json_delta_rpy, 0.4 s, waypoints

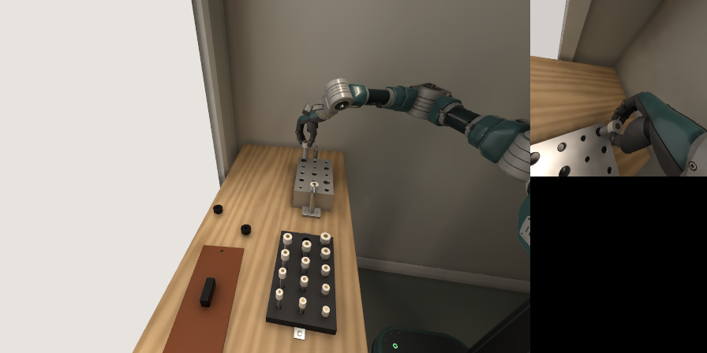R 565 -431 1005, -1 -1 -100, 67 -74 0, 19, tips 15 29 124, 24 63 125, 6 64 125, -10 42 56, -22 42 51. Base. Camera 583 391 1439, 13 -80 -59, -99 -15 -1

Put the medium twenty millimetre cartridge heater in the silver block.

{"arm": {"position": {"x": 0.3, "y": 0.3, "z": -3.7}, "rotation": {"roll": -0.1, "pitch": -0.1, "yaw": 0.0}, "grip": 0.04, "thumb": {"thumb_x": 2.2, "thumb_y": 17.6, "thumb_z": -5.4}, "index": {"index_x": -2.1, "index_y": -8.6, "index_z": -2.7}, "middle": {"middle_x": -0.5, "middle_y": -9.1, "middle_z": -3.5}, "ring": {"ring_x": -0.5, "ring_y": -0.5, "ring_z": 0.5}, "little": {"little_x": 0.6, "little_y": -0.9, "little_z": 0.6}}}
